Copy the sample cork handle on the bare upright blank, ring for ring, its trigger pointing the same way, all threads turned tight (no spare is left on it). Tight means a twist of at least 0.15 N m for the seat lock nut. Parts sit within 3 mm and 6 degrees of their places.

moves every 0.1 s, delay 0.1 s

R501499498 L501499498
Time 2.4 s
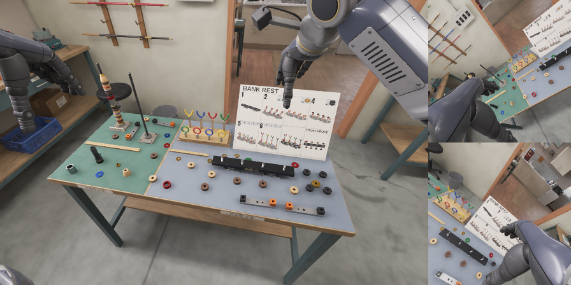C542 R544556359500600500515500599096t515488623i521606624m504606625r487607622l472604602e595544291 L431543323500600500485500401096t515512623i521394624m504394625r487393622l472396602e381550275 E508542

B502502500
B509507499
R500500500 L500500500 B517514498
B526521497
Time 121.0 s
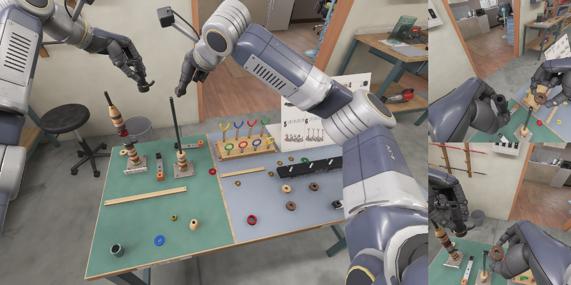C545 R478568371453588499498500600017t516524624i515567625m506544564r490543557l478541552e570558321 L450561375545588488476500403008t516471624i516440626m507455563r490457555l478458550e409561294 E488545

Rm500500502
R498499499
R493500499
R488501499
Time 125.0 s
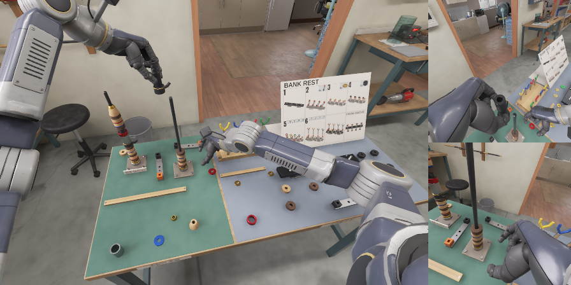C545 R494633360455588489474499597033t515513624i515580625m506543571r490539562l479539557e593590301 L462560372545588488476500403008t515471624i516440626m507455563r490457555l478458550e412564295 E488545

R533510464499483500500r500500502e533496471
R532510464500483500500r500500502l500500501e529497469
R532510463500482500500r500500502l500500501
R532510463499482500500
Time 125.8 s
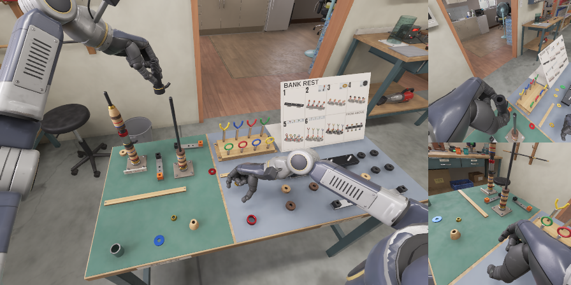C545 R524643326467588467428499570034t515513624i515580625m506544574r491540566l479539559e613592270 L462560373545588488476500403008t515471624i516440626m507455563r490457555l478458550e412564296 E488545

R528514467499487500500e506503473
R520515476499493499500
R511514486
R505508494 L499499499
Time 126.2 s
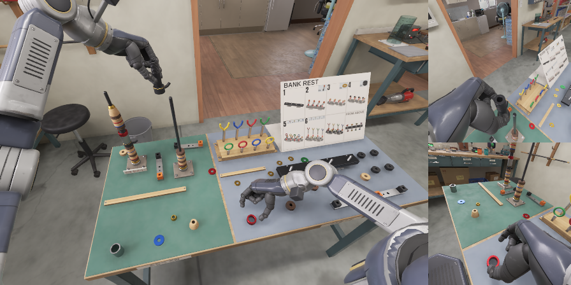C545 R531648318470588464422500563034t515513624i515580625m506544574r491540566l479539559e614594260 L462560373545588488476500403008t515471624i516440626m507455563r490457555l478458550e412564296 E488545

hold
hold
hold
hold
hold
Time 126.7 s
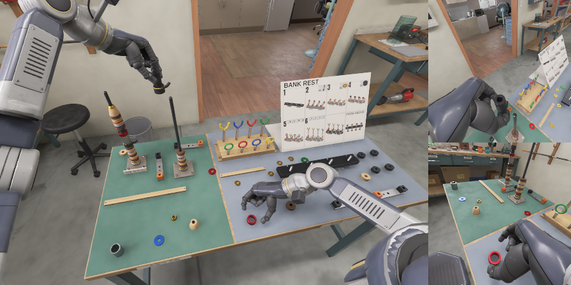C545 R532649317471588463422500563034t515513624i515580625m506544574r491540566l479539559e614594260 L462560373545588488476500403008t515471624i516440626m507455563r490457555l478458550e412564296 E488545

L499499498
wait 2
L505499497
L511500497
L515501497
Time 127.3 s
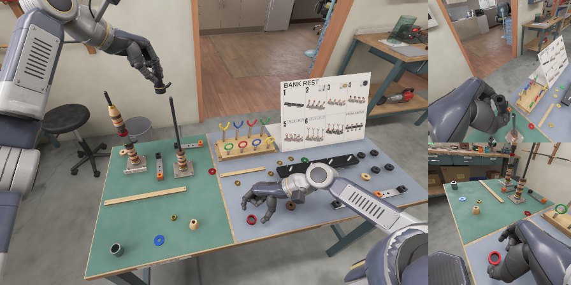C545 R532649317471588463422500563034t515513624i515580625m506544574r491540566l479539559e614594260 L465560372545588488476500403008t515471624i516440626m507455563r490457555l478458550e413564296 E488545

L514501497
L510502497e501501500
L506504497
L502506498
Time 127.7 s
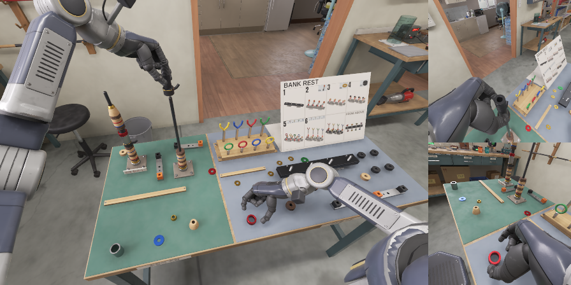C545 R532649317471588463422500563034t515513624i515580625m506544574r491540566l479539559e614594260 L469561372545588488476500403008t515471624i516440626m507455563r490457555l478458550e413565296 E488545

L500507498
L499509498
L499511498
L499514498
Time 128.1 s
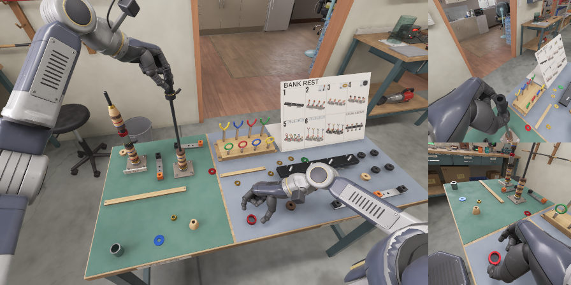C545 R532649317471588463422500563034t515513624i515580625m506544574r491540566l479539559e614594260 L469567371545588488476499403008t515471624i516440626m507455563r490457555l478458550e413568296 E488545

L498519498
L498527499
L499534499
L500543499t502490498e496527490
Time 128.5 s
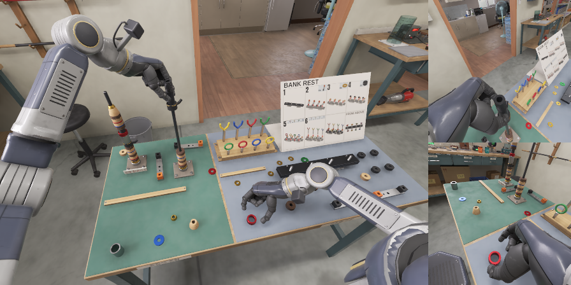C545 R532649317471588463422500563034t515513624i515580625m506544574r491540566l479539559e614594260 L469580371545588488476500403008t515471624i516440626m507455563r490457555l478458550e412577294 E488545

L500549499
L499551499
L499551499
L499551499t501488497
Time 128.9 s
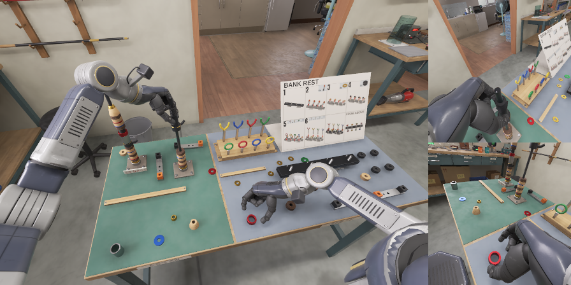C545 R532649317471588463422500563034t515513624i515580625m506544574r491540566l479539559e614594260 L469600371545588488476500403009t516472625i516441626m507455563r490457555l478458550e411591288 E488545

L499550499e502525486
L499542499e502519488
L500532499e503514491
L500519499
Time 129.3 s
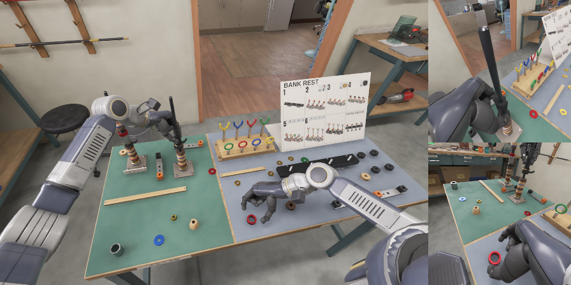C545 R532649317471588463422500563034t515513624i515580625m506544574r491540566l479539559e614594260 L469619371545588488476500403009t516472624i516441626m507455563r490457555l478458550e412600283 E488545

L499509499
L500503499
hold
hold
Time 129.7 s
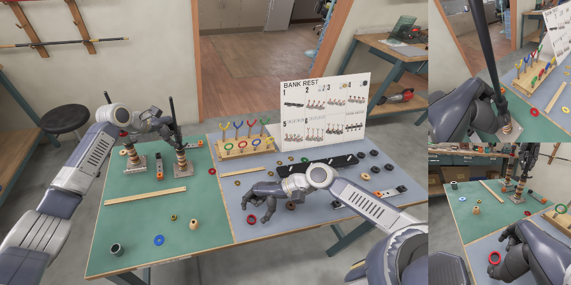C545 R532649318471588463422500563034t515513624i515580625m506544574r491540566l479539559e614594260 L469621372545588489476500403009t516472624i516441626m507455563r490457555l478458550e413601283 E488545

R500510499t500505500i500495500 Lt500494498i500505498
R500520498 Lt499500500i500500501
R500520498t500505500 Lt500502500i500498500
R500515499t500504500i500496500 L497500499t500503500i500497500
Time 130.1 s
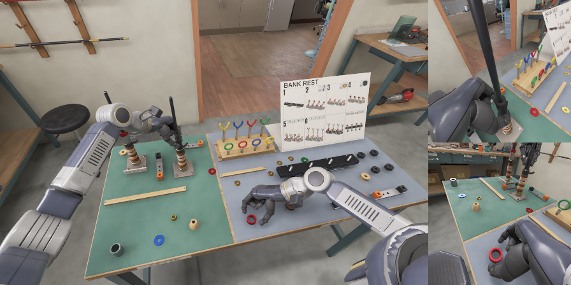C545 R532655317470588463422500563028t515517624i515576625m506544574r491540566l479539559e613597259 L469621372545588488476500403011t516473625i516440626m507455562r490457555l478458550e413601283 E488545

R500508499501500500500t500504500i500496500 L488498500t500503500i500496499
R499502499t500504500i500496500 L478495499t500507500i500490500m500500502r500501502l500501501
Rt500504500i500496500 L473496487501502500500t500514500i500483500m500503504r500502506l501502505
Rt500504500i500496500 L472500473500505500500t499511500i499485500m500502507r500501504l500502504
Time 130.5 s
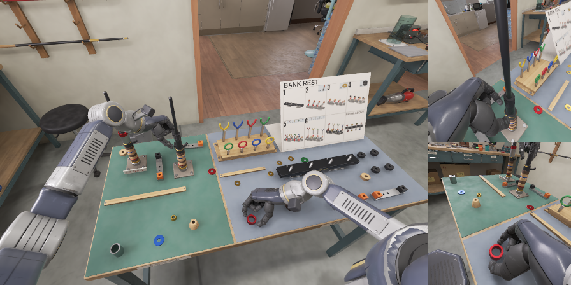C545 R532658317470588464422500563021t516521625i516571625m506544574r491540566l479539559e612598258 L460621368545589488474500403027t516483625i516426626m507457565r490459559l478460553e410601280 E488545

Rt500505500i500496500 L482506461500506500500t499506500m499502508r500503504l501502506
Rt499505500i499496500 L492510454500506500500m499500506r500501505e489522467
Rt499505500i499496500 L493512451500506500500m500499505l501500504e492522465
R500498499t500501500i499500500 L489512452500506499500l500500502e495521464
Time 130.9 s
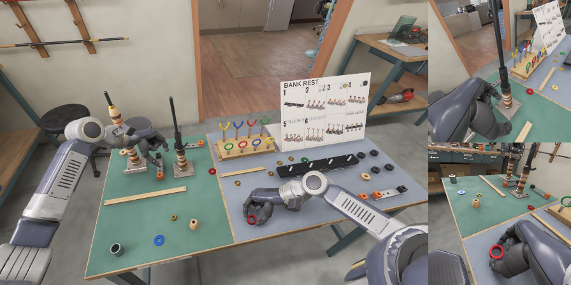C545 R532658317470588464422500563016t515525625i515568626m506544574r491540566l479539559e612598259 L455624352544589485467501406033t515487625i515420626m506457573r490460564l479461558e405611266 E488545

R499487500t500504499i501496499 L485513453499507499500r500500502
R498473502500502500500t501508498i502491498m500500497r500500497l500500498e507487504 L482513454499507500500l500500501
R494460506500505500500t500506498i501494498l501500497e509481508 L480513454499507500500
R489453512500508500500t500505499i500494499m500500497e508480514 L479513455499507500500
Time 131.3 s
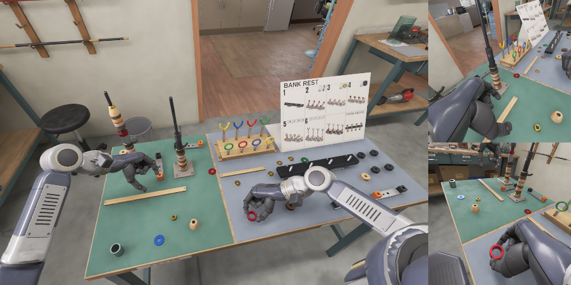C545 R531647319469588465425500566015t515526624i516567625m506544572r491540564l479539558e615593260 L447630332543588481458501409033t515487625i515420626m507456574r490460566l478461559e405619249 E488545

R483454519500509500500i500495499m500500497r500500497l501501498e504480524 L479513456500506500500
R479457524500508501500m500500497l500501498e500481532 L478513456499506500500
R477459527500508501500m500500497e497480536 L478513456499507500500
R476460529500509500500r499501498l500501498e494478538 L477513456499507500500
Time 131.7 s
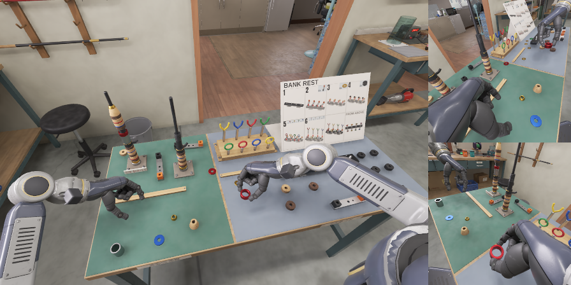C545 R521625331464588470435500576015t515526624i515567625m507544568r491540561l479540555e615584273 L436636311541588477449501414033t515487625i515420626m507456574r490460566l478461560e410626235 E488545

R476461529500509500500e491476538 L478514457499506501500
R476461528500509501500e488476536 L480516459499505501500
R476460528500509501500e487473534 L485517469
R477460528500509500500 L491516482499502500500
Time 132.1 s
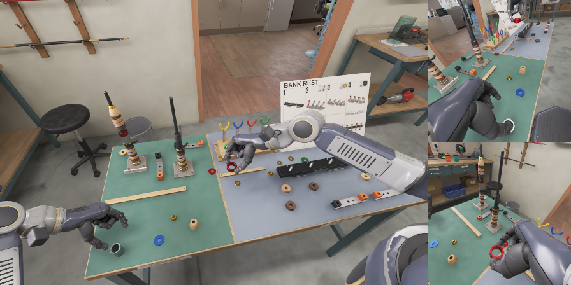C545 R511608345460588474446500584015t515526624i515567625m507544568r490541560l479541554e611573289 L429643296539589475445501416033t515487625i515420626m507456574r490460566l478461560e419630225 E488545

R477461528500509500500 L496510492
R476461528501509500500
R476461528501509500500e477470527 L500500498500500500500
R476460528500509500500e476469524
